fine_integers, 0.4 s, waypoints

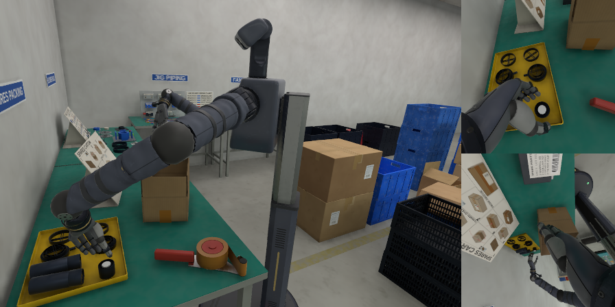R 621 -112 359, 20 97 -10, -41 -1 -91, 30, tips 56 104 74, 27 144 97, 4 153 102, -18 145 98, -40 121 88. L 380 513 98, -40 -15 -91, -81 52 27, 61, tips 15 -8 124, 21 -85 126, 4 -85 126, -13 -86 122, -28 -88 110. Base. Camera -144 1045 625, 25 -92 -30, -96 -28 5
62120,-11239,35896,-15951,5041,1525,2964,5595,10385,7439,2697,14382,9652,419,15315,10217,-1789,14455,9756,-3968,12089,8786,37964,51294,9775,13592,-23425,-945,6144,1497,-835,12448,2105,-8472,12570,363,-8486,12570,-1261,-8605,12190,-2798,-8820,10953,0,0,0

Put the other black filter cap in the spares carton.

62120,-11174,35903,-15957,5043,1524,2904,5595,10402,7439,2757,14294,9729,422,15258,10277,-1797,14453,9755,-4031,12353,8422,37953,51151,3284,13592,-23416,-940,6143,1499,-819,12448,2102,-8484,12570,366,-8498,12573,-1258,-8617,12192,-2789,-8821,10952,1,0,2
